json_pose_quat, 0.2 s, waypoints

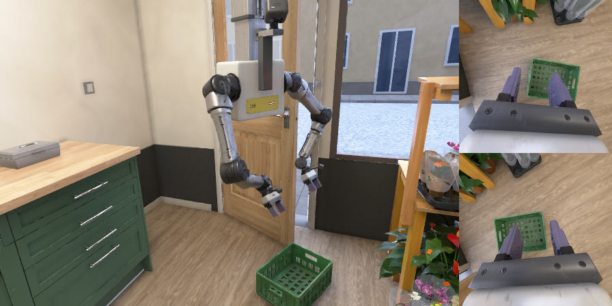R 194 9 622, 64 11 -77, 16 -99 0, 50. L 129 391 623, 63 10 -77, 16 -99 0, 50. Base. Camera 1128 -937 1364, -78 55 -30, 58 81 -4
{"right": {"position": [0.194, 0.009, 0.622], "rotation": [0.028, -0.936, -0.077, -0.342], "gripper": 0.050}, "left": {"position": [0.129, 0.391, 0.623], "rotation": [0.027, -0.937, -0.078, -0.339], "gripper": 0.050}, "base": [0.000, 0.000, 0.000]}

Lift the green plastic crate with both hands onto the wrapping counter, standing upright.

{"right": {"position": [0.194, 0.009, 0.603], "rotation": [0.029, -0.936, -0.077, -0.342]}, "left": {"position": [0.129, 0.391, 0.604]}}
